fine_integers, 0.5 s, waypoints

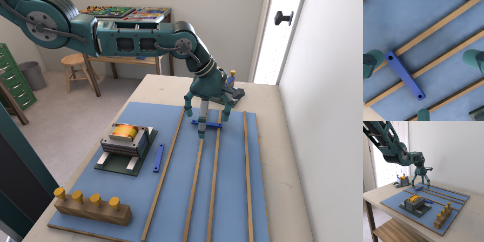R 602 186 60, 0 -9 -100, -86 -50 4, 107, tips 0 -62 153, 53 31 153, -53 31 153. Base. Camera 665 -288 455, -21 74 -64, 97 25 -3
60232,18576,5951,26574,-15269,670,10688,0,-6176,15271,5346,3087,15292,-5345,3086,15256,0,0,0

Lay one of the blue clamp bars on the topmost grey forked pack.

60129,18319,4354,26619,-15300,769,10706,0,-5979,15269,5403,3104,15306,-5272,3028,15255,-1,0,0
